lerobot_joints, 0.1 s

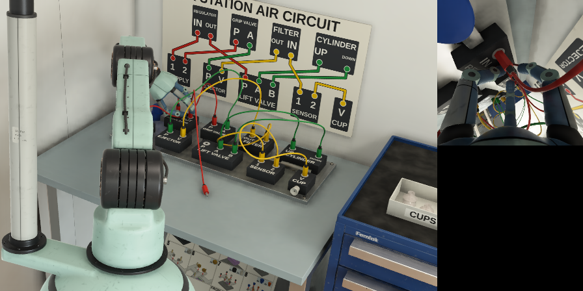R joints -25 63 41 -49 79 103, 663 128 66, 23 -66 -71, 36 -62 69, 27, tips 0 -17 144, 20 12 147, -21 12 147. Torso joints 261. Base. Camera -994 -445 934, 84 24 -49, 30 -95 6
{"j1.pos": -25.0, "j2.pos": 63.2, "j3.pos": 41.1, "j4.pos": -48.8, "j5.pos": 79.3, "j6.pos": 102.7, "grip.pos": 19, "thumb_x.pos": 0.0, "thumb_y.pos": -17.0, "thumb_z.pos": 144.4, "index_x.pos": 20.1, "index_y.pos": 12.1, "index_z.pos": 146.8, "middle_x.pos": -20.5, "middle_y.pos": 12.4, "middle_z.pos": 146.7, "t1.pos": 260.7, "forward.pos": 0.0, "left.pos": 0.0, "turn_left.pos": 0.0}

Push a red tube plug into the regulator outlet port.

{"j1.pos": -25.1, "j2.pos": 63.4, "j3.pos": 40.9, "j4.pos": -48.7, "j5.pos": 79.3, "j6.pos": 102.6, "grip.pos": 23, "thumb_x.pos": 0.0, "thumb_y.pos": -29.4, "thumb_z.pos": 148.5, "index_x.pos": 19.8, "index_y.pos": 11.7, "index_z.pos": 146.8, "middle_x.pos": -18.9, "middle_y.pos": 10.8, "middle_z.pos": 146.7, "t1.pos": 260.6, "forward.pos": -0.1, "left.pos": 0.0, "turn_left.pos": 0.0}
